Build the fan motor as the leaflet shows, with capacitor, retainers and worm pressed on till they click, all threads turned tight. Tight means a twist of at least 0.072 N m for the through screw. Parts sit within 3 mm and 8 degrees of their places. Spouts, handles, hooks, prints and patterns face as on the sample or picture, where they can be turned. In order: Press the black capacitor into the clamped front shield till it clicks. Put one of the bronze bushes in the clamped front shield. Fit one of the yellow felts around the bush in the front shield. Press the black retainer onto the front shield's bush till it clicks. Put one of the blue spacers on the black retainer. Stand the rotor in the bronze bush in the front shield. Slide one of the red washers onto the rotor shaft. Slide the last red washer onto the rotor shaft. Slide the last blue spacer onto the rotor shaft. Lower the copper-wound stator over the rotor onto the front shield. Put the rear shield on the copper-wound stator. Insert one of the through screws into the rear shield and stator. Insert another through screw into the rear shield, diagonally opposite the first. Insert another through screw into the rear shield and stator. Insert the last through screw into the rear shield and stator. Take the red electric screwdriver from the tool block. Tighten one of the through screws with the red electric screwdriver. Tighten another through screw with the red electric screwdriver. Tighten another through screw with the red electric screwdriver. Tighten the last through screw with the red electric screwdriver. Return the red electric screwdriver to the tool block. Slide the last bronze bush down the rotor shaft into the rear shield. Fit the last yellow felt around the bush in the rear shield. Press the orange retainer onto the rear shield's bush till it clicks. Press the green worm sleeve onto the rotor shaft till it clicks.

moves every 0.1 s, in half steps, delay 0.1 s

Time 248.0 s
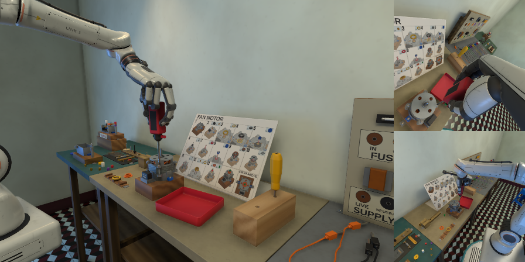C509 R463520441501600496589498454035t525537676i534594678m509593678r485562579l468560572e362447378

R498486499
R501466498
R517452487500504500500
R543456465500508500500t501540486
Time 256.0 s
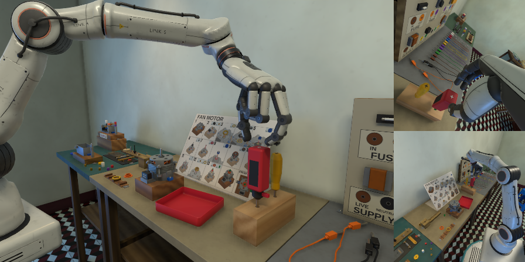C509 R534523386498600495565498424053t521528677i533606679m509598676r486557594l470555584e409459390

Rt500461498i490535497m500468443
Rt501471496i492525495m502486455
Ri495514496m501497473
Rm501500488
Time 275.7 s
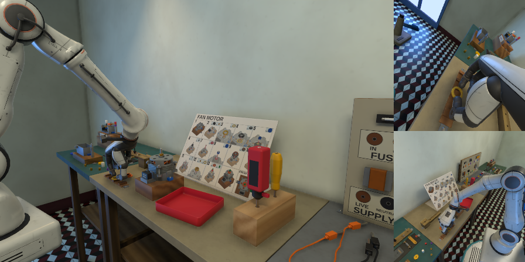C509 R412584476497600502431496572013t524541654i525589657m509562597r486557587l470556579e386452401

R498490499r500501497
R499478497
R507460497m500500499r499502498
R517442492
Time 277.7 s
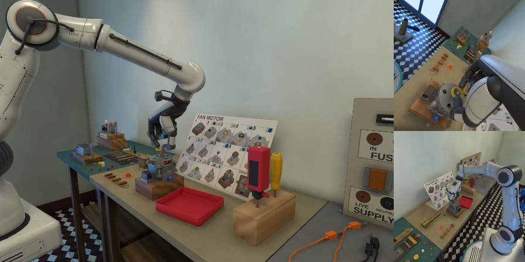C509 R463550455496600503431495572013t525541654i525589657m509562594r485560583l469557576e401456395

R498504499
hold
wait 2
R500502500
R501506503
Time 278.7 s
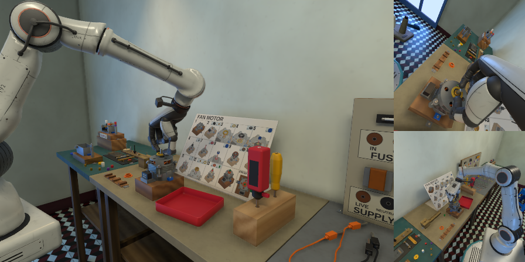C509 R463554456497600502431496572013t525541654i525589657m509562594r485560583l469557576e402457396

R498506499
R498506499t500503500
hold
hold
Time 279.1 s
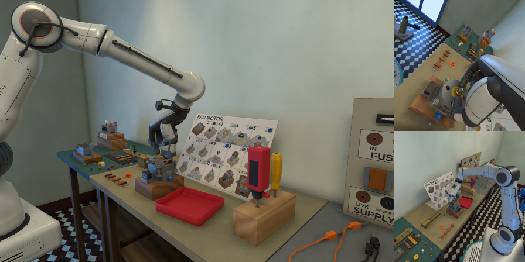C509 R463556456497600502431496572013t525541654i525589657m509562594r485560583l469557576e403457396

hold
Rt500502499i500498499
Rt500500499i500501500
Rt500499500
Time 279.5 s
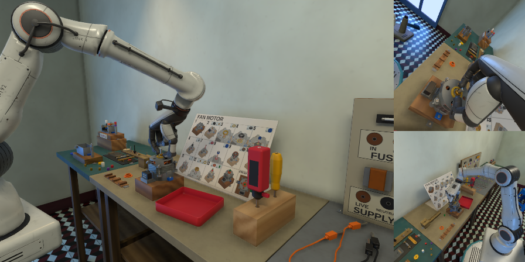C509 R463556456497600502431496572013t524542655i525589657m509562594r485560583l469557576e403457396

Rt500498500i500502500
Ri500503500m500500502r500499502l500499502
Rt500499500m500499506r500498506l501499505
Rm500500508r500498507l501499506
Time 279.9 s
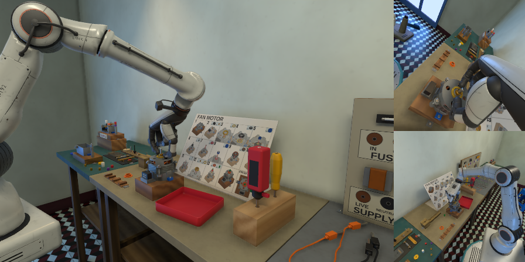C509 R463556456497600502431496572016t524540655i525592657m509562595r485559585l469557577e403457396

Rm500500508r500499507l501499506
Rr500500503l500500502
Rm500500503r500500503l500500502
Rl501500501
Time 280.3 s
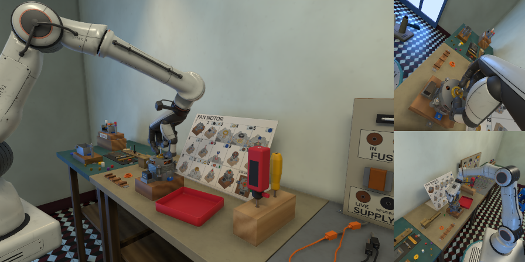C509 R463556456497600502431496572016t524540655i525593657m509562605r486557593l469556584e403457396

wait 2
R498480499t500501500i500499500
R498460499t500505498i500495498m500500498r500500498l500500499
R497448498t500501500i500499500m500500501r501500500l500500501
R488452500t501505498i501495498m500500498r500500498l500500498
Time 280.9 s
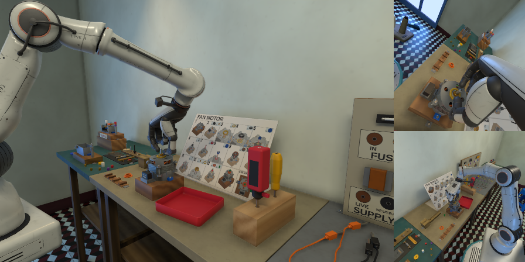C509 R463551456497600503431496572014t524541654i525591656m509562605r486557593l470556584e402457396

R457478502t500500501i500501501m500500502r500500501l500500501
R421510506t500501500i500498500m499500500l501500500
R405532510t500499501i499502501m500500502
R405542517m500500501
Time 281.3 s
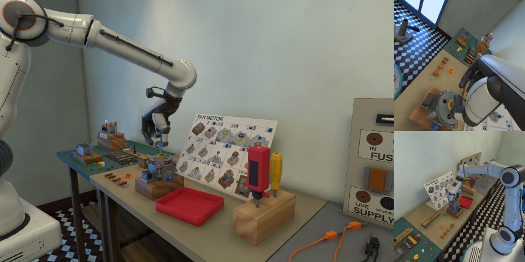C509 R454547457497600502431496572011t524544654i525590656m509562605r486557593l470555584e393453394

R408550528
R416552542
R429552555
R440552567
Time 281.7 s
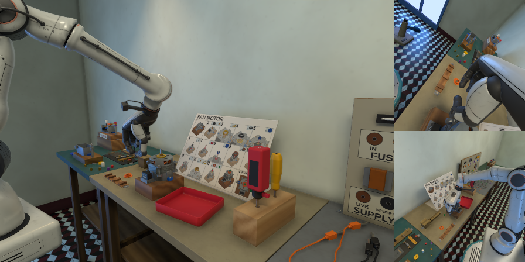C509 R434558463497600502431497572011t524543654i525591656m509562606r486557593l470556584e384450393

R451550576
R460548581
R469548577
R479546562
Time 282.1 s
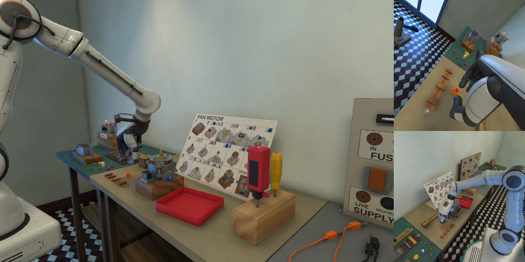C509 R423569479497600501431497572011t524543654i525591656m509562606r486557593l470556584e387452400

R486546543
R495540520
R500526507
hold
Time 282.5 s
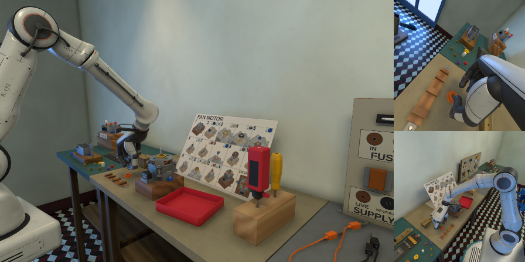C509 R420579489497600501431497572011t524543654i525591656m509562606r486557593l470556584e391456408

hold
hold
hold
hold
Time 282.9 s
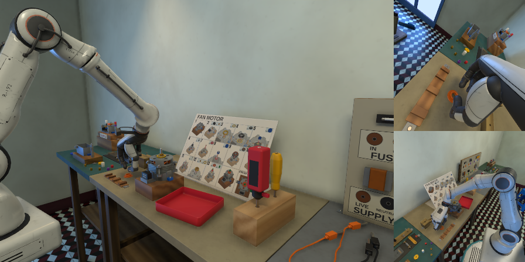C509 R420581489497600502431496572011t524543654i525591656m509562606r486557593l470556584e392456408

hold
R501498498
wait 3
R501510498
R501520498
R498522499
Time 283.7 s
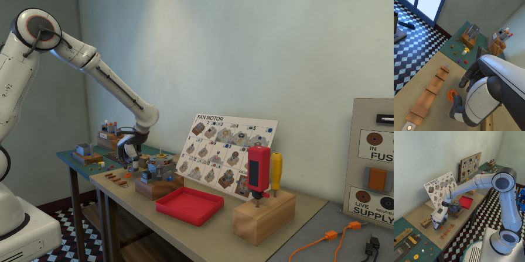C509 R420582489497600502431496572011t524543654i525591656m509562606r486557593l470556584e392456409

R498516499
R498508499
R501502498
hold
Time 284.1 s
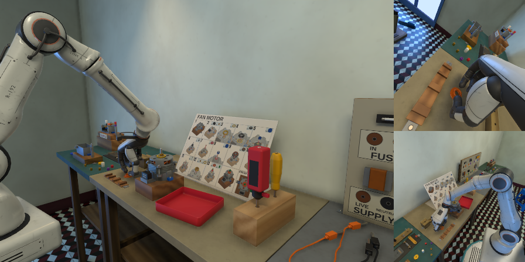C509 R420585489497600502431496572011t524543654i525591656m509562606r486557593l470556584e394458410

hold
Rt500503500i500497500
Rt500505500i501495500
hold
Ri501495500
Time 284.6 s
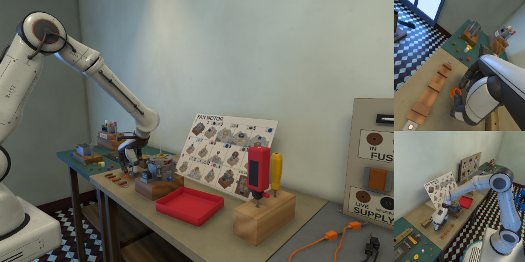C509 R420586489497600502431496572006t525547654i525588657m509562606r486557593l470556584e394458410

Rt500502500i500495500
Rt500498500i500499500
Rt500501499i500498498m500500497r500500497l500500498
Ri500498498m500499495r500500496l500500496
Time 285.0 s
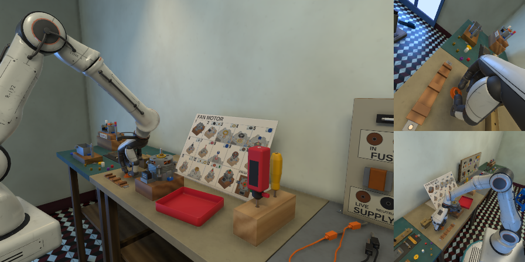C509 R420585489497600502431496572005t524547655i525585657m509561605r486557593l470556584e394458410

Rt500504499i500496498r500500496l501500496
Rm500500495r500500496l501501496
Rm500500495r500500496l501501496
Rr500501496
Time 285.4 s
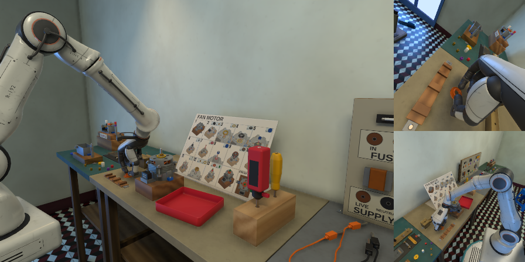C509 R420586489497600502431496572005t524547654i525585656m509561599r486557588l470556579e394458410

Rm500500496r500501496l500501497
R498496499m500501496r500501497l500501497
R499484497
R502468497m500501498r499502498l500501498
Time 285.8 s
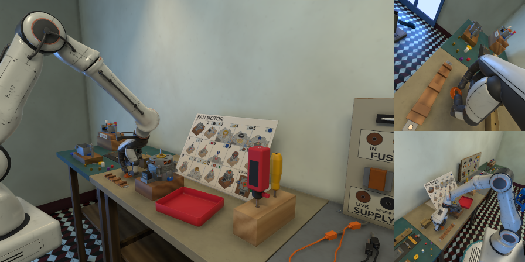C509 R420585489497600502431496572005t524547655i525585656m509562594r486558583l470558575e394457410

R507446493m500501498
R515428488
R529420476
R544418463
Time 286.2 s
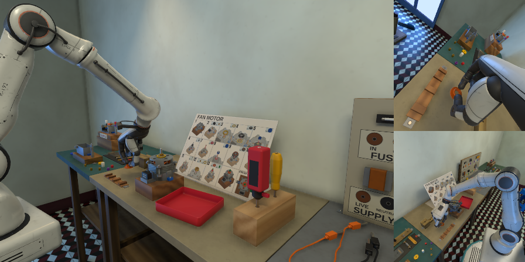C509 R423572488497600503431496572006t524547655i525585656m509563591r486559582l469559574e390455406

R557428453
R565438448
R569444444
R571448442
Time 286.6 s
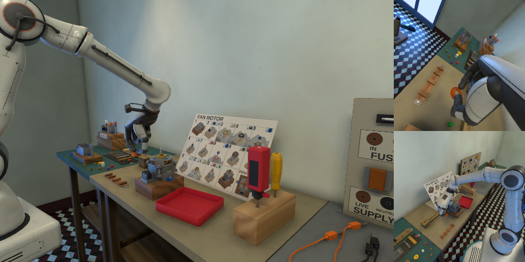C509 R436557477497600504431496572006t524547655i525585656m509563591r486560582l469559574e389452399

R571450442
R571450442
R573450442
R569458444
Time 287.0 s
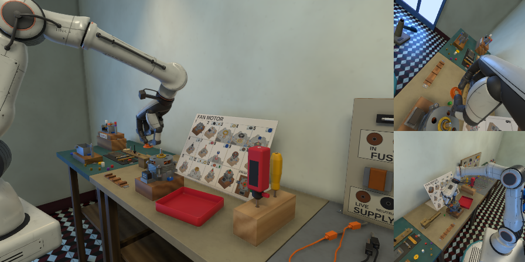C509 R451546465497600504431495572006t524547655i525585656m509563591r486560582l469559574e392453396

R561484450
R546516463497500501500
R525534478
R507536493
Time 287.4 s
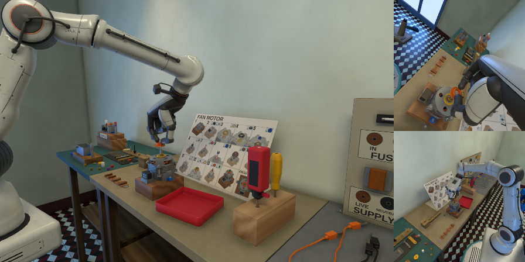C509 R463544455496600503431495572006t524547655i525585656m509563591r486560582l469559574e399455395

R498526499
R497510501
hold
hold
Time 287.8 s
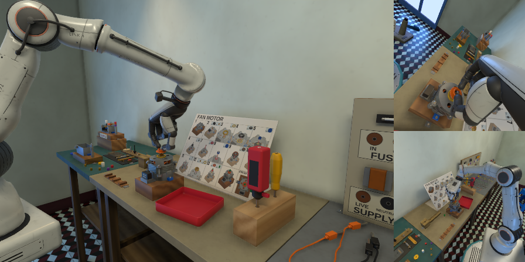C509 R463549455497600503431496572006t524547655i525585656m509563591r486560582l469559574e401456395

hold
hold
hold
R497498498
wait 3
R500502500498500499500
